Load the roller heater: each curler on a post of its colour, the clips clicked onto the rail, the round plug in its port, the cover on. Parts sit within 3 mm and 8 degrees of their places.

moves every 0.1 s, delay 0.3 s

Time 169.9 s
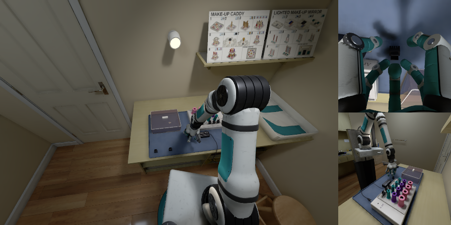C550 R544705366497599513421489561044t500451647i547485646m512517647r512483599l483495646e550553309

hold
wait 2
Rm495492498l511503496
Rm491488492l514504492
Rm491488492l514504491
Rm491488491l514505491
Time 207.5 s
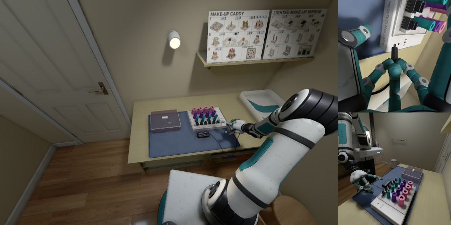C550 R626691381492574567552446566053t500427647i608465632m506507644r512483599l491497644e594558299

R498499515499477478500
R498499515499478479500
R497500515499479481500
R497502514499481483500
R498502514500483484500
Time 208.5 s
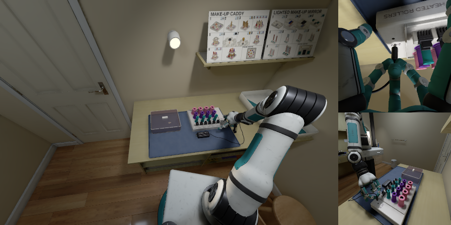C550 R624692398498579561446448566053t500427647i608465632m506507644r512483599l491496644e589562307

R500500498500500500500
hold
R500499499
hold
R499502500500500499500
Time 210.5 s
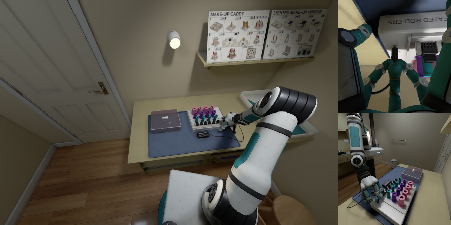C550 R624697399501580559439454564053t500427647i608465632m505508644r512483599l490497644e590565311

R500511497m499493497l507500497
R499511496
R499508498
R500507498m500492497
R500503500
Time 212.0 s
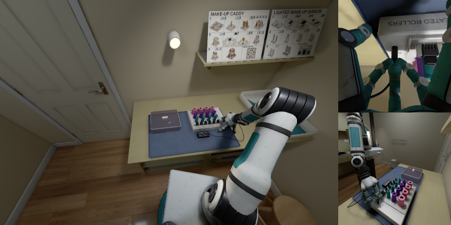C550 R624698399501581559439454564053t500427647i608465632m506506644r512483599l491496644e590566311

Rm503505501l493497501
Rm500501502l498500502
Rm498499502l500501502
Rm497498501
Rm498499501
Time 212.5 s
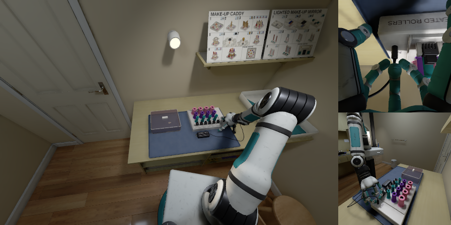C550 R624698399501581559439454564058t500427647i608465632m511513644r512483599l483493644e590566311

hold
hold
R500495497
R500489495
R499479492
R500473491
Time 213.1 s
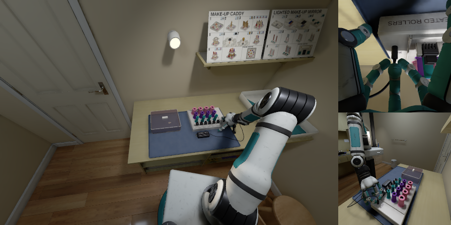C550 R624698399501581559439454564056t500427647i608465632m509512646r512483599l484494646e590566311

R500474491
R500480492
R499489495
hold
hold
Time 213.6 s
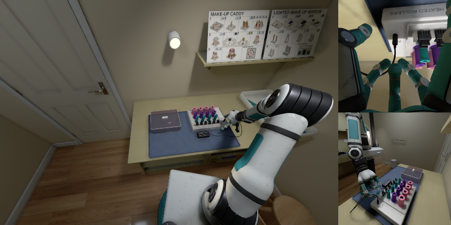C550 R624686395501581559439454564056t500427647i608465632m509512646r512483599l484495646e587558305

hold
R494494500501500499500t500508500i476508515m508512502r493510520l486496502
R486489500501501498500t500512500i472509515m516522500r468543546l476492501
R473491500500501498500t500514500i471509513r464550545
R462495501499501498500t500512500i480506505
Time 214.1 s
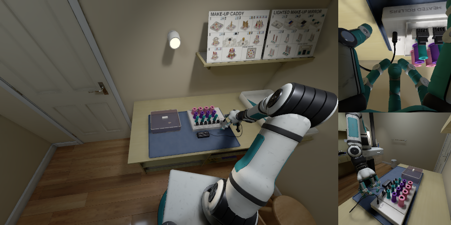C550 R623685395501581559439454564056t500427647i608465632m509512646r512483599l484494646e586557303

R453498502497501497500t500512500i486505501
R447499503496501497500t500512500i489504500
R445499503496502497500t500512500i489504500
R446499503496502498500t500505500i490503500r499501500
R446500502496503496500t500505500i489504500
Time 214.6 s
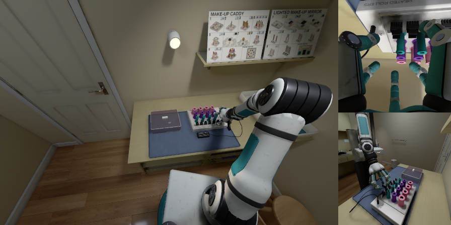C550 R604682396506582557438458566074t500446647i572476647m524533646r477532647l461487647e576551302

R446500503496503492500t500504500i489504500
R445500502497503492500i489504500
R445500502498504493500i489503500
R446499503497505494500i489503500
R447499504495505496500i488503500
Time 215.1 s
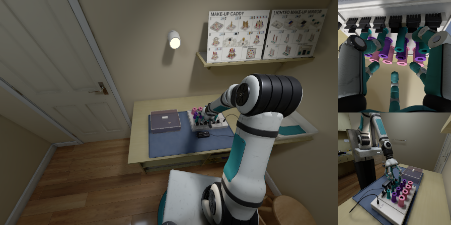C550 R575681398517584551438469572068t500457647i557482647m524534646r476534647l460487647e559549303

R447499504493506498500i491503500
R447499503491507500500i494502500
R447499503490507503500
R447499504489506506500
R448499504488505509500
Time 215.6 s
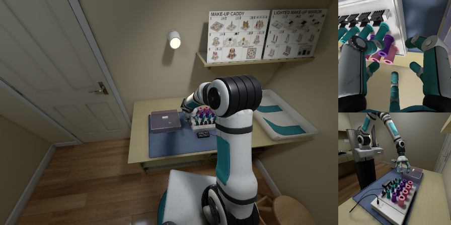C550 R545681400529587540444482581067t500458647i542486647m524534646r476534647l460487647e543552306

R448499504487505512500
R448498504488504513500
R450498504489502514500
R456500504490501513500
R465502503492500511500
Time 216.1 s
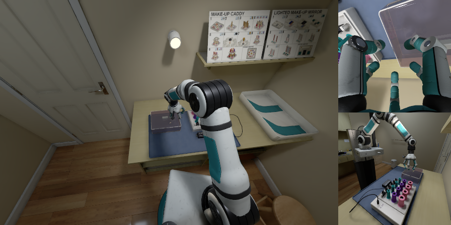C550 R515682401519597516455494589068t500458647i540487647m524534646r476534647l460487647e532560313

R477505502495499508500
R488507501497500505500
R496505500
R501501500499500501500
hold
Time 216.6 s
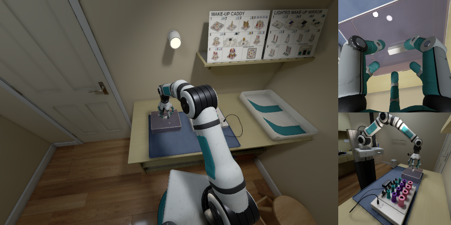C550 R494684402501600501456500590068t500458647i540487647m524534646r476534647l460487647e527569319

hold
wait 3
R502498499
hold
hold
hold
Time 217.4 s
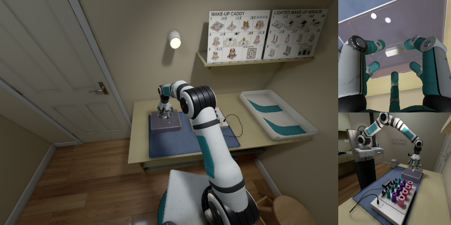C550 R494685403500600500456500590068t500458647i540487647m524534646r476534647l460487647e527571321

R500508499501501500500t500504500i496501500m498497500r502497500l504502500
R498517500501502500500t500506500i495502500m497496500r503495500l506502500
R499519500i495502500
R500517500t500506500i495502500m497496500r503495500l506502499
R501512499t500506500i495502500m497496500r503495500l506502499
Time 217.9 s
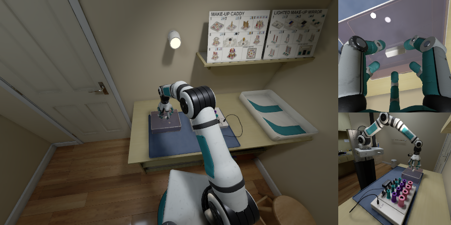C550 R494687403500600500457500590065t500460647i539487647m524533646r476533647l462487647e526571321

R501509498t500505500i495502500r503496500l506502500
R501505498t500506500i495502500m497496500r504496500
R501503499t500505500i495502500m497496500r504496500l504502500
Rt500505500i495501500r503495500l500500499
Rt500506500i495501500m497496500r503495500l499500499
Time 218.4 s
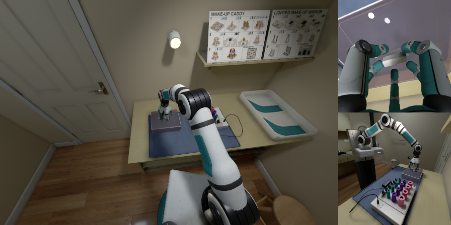C550 R493695403500600500458500591049t500469647i531490647m520527646r481526647l470490647e525576323

Rt500505500i495501500m497496500r503495500
Rt500505500i495502500m497496500r504495500
Rt500506500i495502500m497496500r504495500
Rt500505500i500501499m497496500r504495499
Rt500506500m500499500r504495499
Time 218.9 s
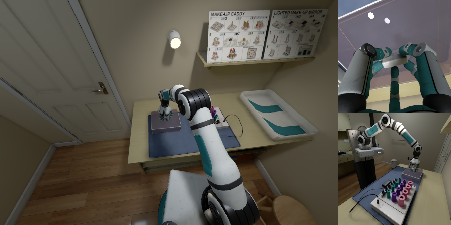C550 R493696403500600500458500591035t500476647i525491647m516522647r485521647l470490646e525576324

Rt500506500r503495500
Rt500506500r503496500
Rt500501499r503496500
Rt500503499i499501500m499498499r501498499l501500500
Rt500512493i486505493m490486492r509487491l514505494
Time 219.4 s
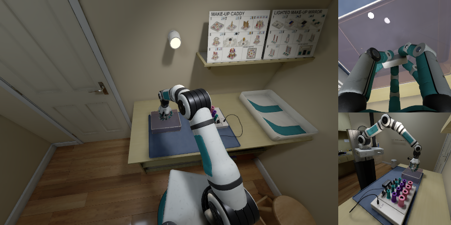C550 R493696403500600500458500591022t500484648i525492647m514520647r490513647l469490646e525576324

Rt500522486i473509484m483476483r516478480l527509486
Rt500528480i467511476m480471476r520471471l533511479
Rt500521486i482509488m491479487r515475479l524507487
Rt500518489i493511495m496483491r511476482l521504490
Ri495512496r509476483l521503490
Ri495513496m496483491r510475482l521502490
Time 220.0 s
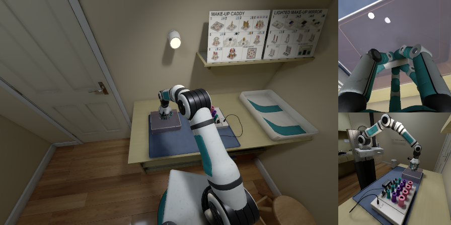C550 R493696403500600500458500591013t500488646i512490641m506516643r494512646l474493644e525576324

R500496499t499519488i495514495r509474481
R501494499
R501489499t499519488i495515495m497482491r508473481l521503489
R502482499
R504470499500500500500t499521487i494517494m497480490r508471479l523503488
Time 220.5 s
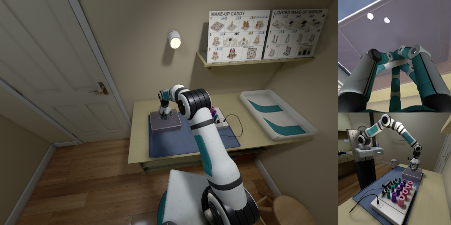C550 R493696403500600500458500591013t500487646i513490642m507516644r494512646l474493645e525576324

R507462499t499523484i491518491m495478486r510469475l526504485
R513456500t499525482i488520489m493475484r511466472l529505482
R521454500t499526481i487520488m493474483r512465470l530506481
R530456501t498525482i487521488
R536462502t498525482i488522488r511465471
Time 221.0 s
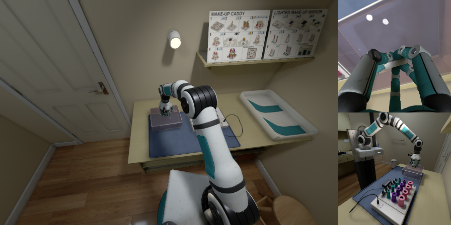C550 R496682403500600500457500591013t500487646i513490642m507516644r494512646l475493645e527570320

R542470503t498525481m494473483r510465470
R547476503t498525481i488523488r510464470
R550482503t498525481i489523488m495473483
R551488503t498525482i489524488r509463470
R552493503t498525481r509463469
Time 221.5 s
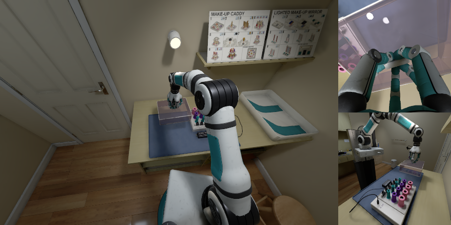C550 R514662405500600500458500591012t500488646i513491642m506516644r494512646l475493644e537560314

R552496503t497526481i490525488m496472483
R552497503t497526481r508463469l530506481
R552497503t497526481m497472483r508462468
R552498503t497526481
R552499503t497526481m498471483
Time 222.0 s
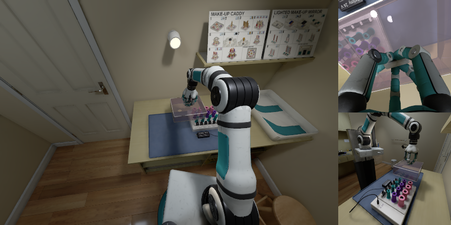C550 R542658407500600500458500591012t500488646i513491642m506516644r494512646l475492644e548556313

R552502503t497526481l530506480
R551507503t497526481
R542517502t497526481m499471483
R531526501t496526481
R517528500t496526481i490526488m500471483
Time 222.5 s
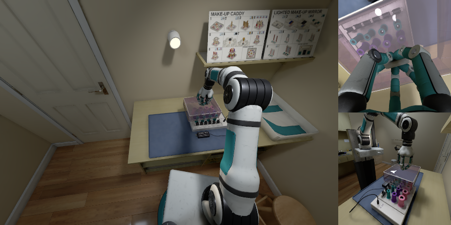C550 R570659410500600500458500591012t500488646i513491642m506516644r493512646l475492644e559558315

R506525500t496526480
R502521499t496526480m500470483
R503519499t496526480m501470483
R505516499t496526480
R505512499t496526480l530506480
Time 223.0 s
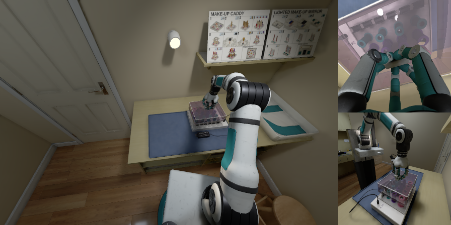C550 R582673411500600500458500591012t500488646i513491642m506516644r493512646l475492644e565565320

R503506499t495526480m502470483
R501501499t495526480
Rt495527480m502469483
Rt495527480m503469483
Rt495527480
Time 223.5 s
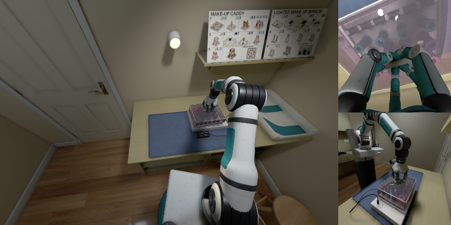C550 R583681411500600500458500591012t500488646i513491642m506516644r494512646l475492644e566569323

Rt495527480
R500499499500500501500t495527480i489526487
R499502499499502502500t495527479l531506480
R499504498499502502500t495527479
R500504499t494527479
R501503499t494527479
R501503499t494527479
R500504498t494527479
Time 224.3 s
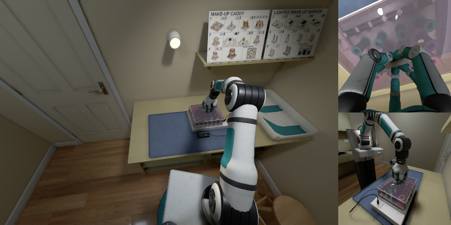C550 R583682411498600499459500591012t500488646i513491642m506516644r494512646l475492644e567570324

R499505498t494527479
R499505498t494527479
Rt494527479l531507479
Rt494527479
Rt494527479
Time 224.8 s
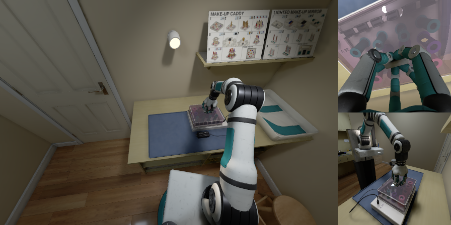C550 R583684411498600499459499591012t500487646i513491642m506516644r493511646l475492644e567571324

Rt494527479
Rt498515491i492511494m499483492r508478484l517504491
Rt500500501i499500500m500499500r500499500l501500500
R499499499t500499500i501500500m500501500r499500500l499500500
Rm501501500r499500500
R500499498t500500499i502501500r500500499
Rt500500499i502501500m502500500r499500499l500500499
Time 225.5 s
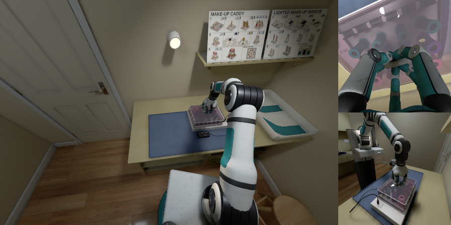C550 R583685411498600499459500591015t500486647i513489643m506517644r493513646l473492645e567571325

Rt500495499i506500501m504503500r497503499l497499500
Rt500486499i514500502m510508501r491510499l490496500
R500497499t500483500i521499503m515513502r488514500l484494502
R501493499t500484501i519498503m515513502r489513501l485495502
R501486499t500488501i515497502m510510502r491511502l487496502
R501478499t500489501i512497501m507508501r493509501l489496501
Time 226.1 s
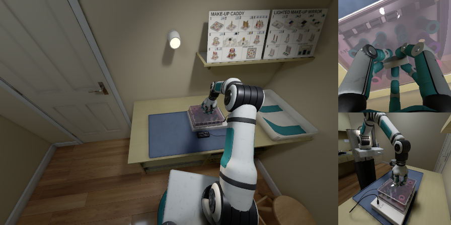C550 R583685411498600499459500591031t500477646i522489644m512522644r488518645l467490645e567571324

R501468499t500489500i511497500m506508500r493509500l489496500
R501459499t500490500i510497500m506508500r494508500l490497500
R500458499i506498500m504505500l494498500
R500462499m501502500l498499500
R501469499i499500500m500499500l501500500
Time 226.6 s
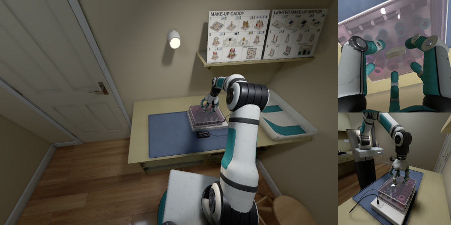C550 R583673411498600499459500591071t500457647i544486646m527537647r475534646l448483647e566567321

R501478499m499499500l502501500
R501487499i498501500l503501500
Ri498501500
Rl503501500
Rl503501500
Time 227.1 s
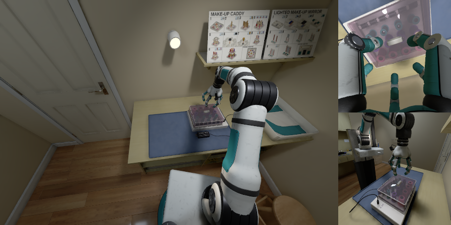C550 R583656411498600499459500591080t500452647i547484646m529540647r472538647l445482647e565561317

Rl503501500
Rl503501500
Rl503501500
R500500498l503501500
Rl504501500
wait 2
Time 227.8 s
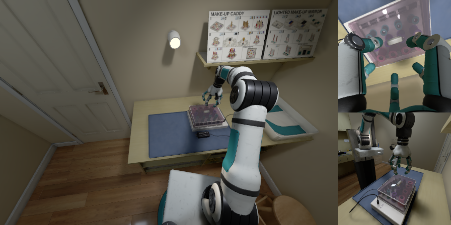C550 R583656411498600499459500591080t500452647i546485646m528539647r472538647l451484647e565561316

hold
hold
hold
hold
hold
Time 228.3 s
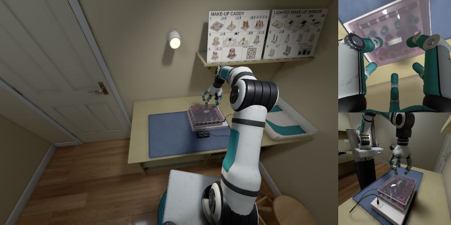C550 R583656411498600499459500591080t500452647i546485646m528539647r472538647l454485647e565561316

hold
hold
hold
hold
hold
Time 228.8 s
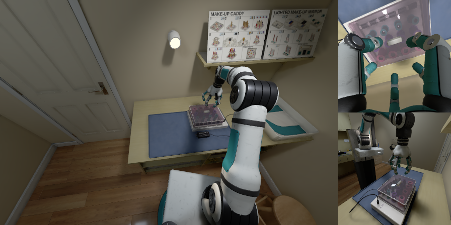C550 R583656411498600499459500591080t500452647i546485646m528539647r472538647l454485647e565561316

done
